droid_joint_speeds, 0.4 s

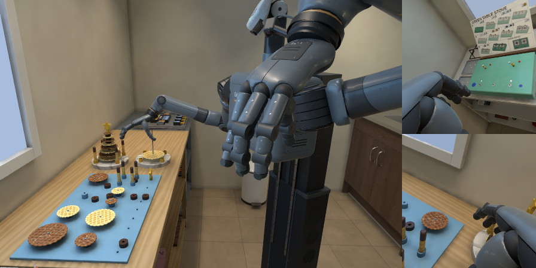R joints -27 40 43 112 72 -68 2, 379 -576 163, 18 31 -93, 95 -31 8, 96, tips 17 -32 110, 31 125 110, 6 126 112, -20 126 108. L joints 80 139 -62 114 -71 72 -160, 393 441 476, 0 0 -100, -94 -34 0, 96, tips 17 13 122, 29 -106 123, 6 -107 125, -18 -107 121. Torso joints 740. Base. Camera 599 706 596, -38 -87 -30, -92 40 1

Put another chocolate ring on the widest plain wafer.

[0.00, 0.00, 0.00, 0.00, 0.00, 0.00, 0.00, 0.11, -0.001, 0.037, 0.025, -0.007, -0.044, 0.032, 0.000, -0.189, -0.052, 0.017, -0.184, -0.032, 0.00, 0.00, 0.00, 0.00, 0.00, 0.00, 0.00, 0.00, 0.000, 0.000, 0.000, 0.000, 0.000, 0.000, 0.000, 0.000, 0.000, 0.000, 0.000, 0.000, 0.000, 0.000, 0.000, 0.000]
